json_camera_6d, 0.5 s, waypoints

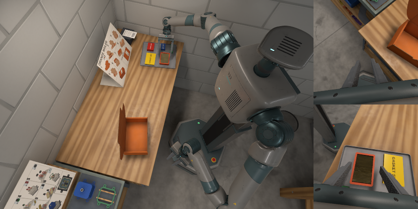R 67 -436 1608, -8 84 54, -99 -10 1, 95. L 89 344 1139, -34 52 79, -66 -72 19, 36. Base. Camera 1329, 4 -43 -90
{"right": {"position": [0.067, -0.436, 1.608], "rotation": [-0.059, 0.534, -0.843, -0.995, -0.101, 0.006], "gripper": 0.095}, "left": {"position": [0.089, 0.344, 1.139], "rotation": [-0.669, 0.454, -0.588, -0.662, -0.724, 0.194], "gripper": 0.036}, "base": [0.000, 0.000, 0.000]}

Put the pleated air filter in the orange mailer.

{"right": {"position": [0.069, -0.414, 1.642], "rotation": [-0.059, 0.536, -0.842, -0.995, -0.102, 0.005], "gripper": 0.095}, "left": {"position": [0.089, 0.343, 1.139], "rotation": [-0.669, 0.455, -0.587, -0.661, -0.725, 0.193], "gripper": 0.036}, "base": [0.000, 0.000, 0.000]}
